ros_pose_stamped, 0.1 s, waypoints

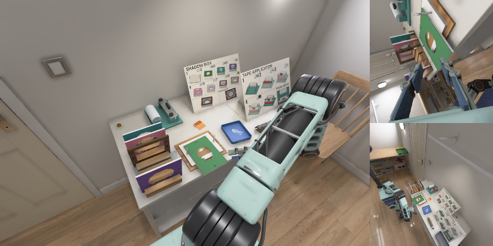R 267 -318 98, 56 69 -45, -24 -38 -89, 44. Base. Head -29 46. Camera -9 96 767, 61 -33 -72, -48 -88 0
pose: {position: {x: 0.2669, y: -0.3184, z: 0.0980}, orientation: {x: -0.809, y: 0.264, z: -0.187, w: 0.490}}
gripper: {position: 0.0437}
base: {forward: 0.0000, left: 0.0000, turn_left: 0.000}
head: {pan: -0.500, tilt: 0.799}

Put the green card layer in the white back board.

pose: {position: {x: 0.2852, y: -0.3056, z: 0.1280}, orientation: {x: -0.889, y: 0.204, z: -0.115, w: 0.393}}
gripper: {position: 0.0525}
base: {forward: 0.0000, left: 0.0001, turn_left: 0.000}
head: {pan: -0.497, tilt: 0.799}
